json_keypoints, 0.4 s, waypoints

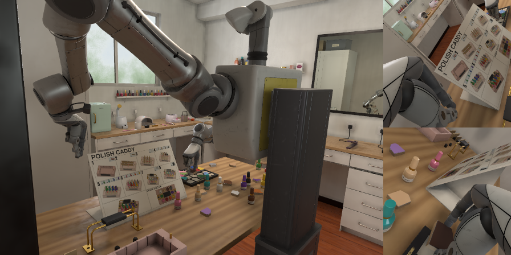R 524 -193 80, -2 2 -100, -17 98 2, 25, tips 14 21 134, 16 76 136, 7 48 68, -11 47 60. L 405 452 330, 2 -2 -100, -75 66 -3, 0, tips 17 -41 133, 20 -54 135, 7 -47 74, -11 -44 65. Base. Camera -406 760 579, 69 -70 -19, -71 -71 3
{"right": {"points": [526.4, -195.7, 200.2, 527.9, -215.5, 79.8, 520.2, -171.2, 80.8], "thumb": [13.7, 20.8, 133.9], "index": [16.2, 75.6, 135.5], "middle": [7.2, 48.3, 67.6], "ring": [-10.7, 46.9, 60.3]}, "left": {"points": [402.6, 454.3, 450.1, 397.9, 458.9, 329.9, 412.9, 445.7, 330.5], "thumb": [17.0, -41.0, 133.3], "index": [20.0, -53.6, 135.2], "middle": [7.2, -47.5, 74.0], "ring": [-10.7, -44.1, 65.5]}, "base": [0.0, 0.0, 0.000]}

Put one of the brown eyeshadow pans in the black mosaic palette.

{"right": {"points": [530.7, -197.9, 165.9, 530.4, -209.8, 45.5, 531.1, -179.7, 46.3], "thumb": [12.7, 35.8, 130.9], "index": [18.1, 60.9, 132.3], "middle": [7.2, 48.3, 67.5], "ring": [-10.6, 47.0, 60.3]}, "left": {"points": [402.7, 454.6, 450.1, 397.9, 459.1, 329.9, 412.9, 445.9, 330.5], "thumb": [18.0, -44.7, 132.5], "index": [19.4, -56.5, 135.1], "ring": [-10.7, -44.1, 65.4]}}
